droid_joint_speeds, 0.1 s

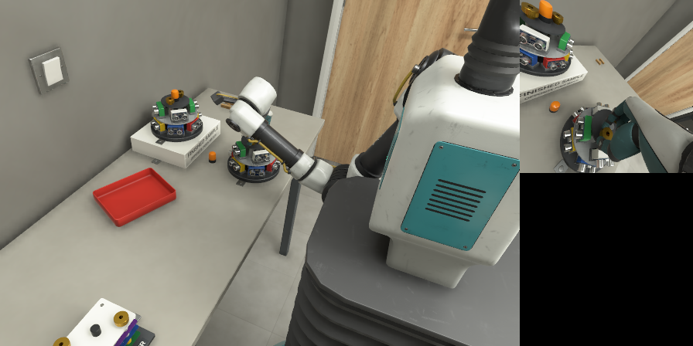R joints 17 3 105 -32 -104 58, 440 -345 121, 0 0 -100, 32 -95 0, 6, tips 16 32 123, 17 61 125, 7 45 63, -10 42 56, -22 42 51. Torso joints 378. Base. Camera 107 518 737, 25 -74 -63, -92 -38 7

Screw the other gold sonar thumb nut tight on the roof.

[-0.27, 0.21, 0.43, 0.59, 0.32, -0.75, 1.00, -0.013, -0.065, 0.020, -0.006, 0.075, 0.025, 0.000, 0.000, 0.000, 0.000, 0.000, 0.000, 0.000, 0.000, 0.000, 0.000, 0.000, 0.000, 0.00]
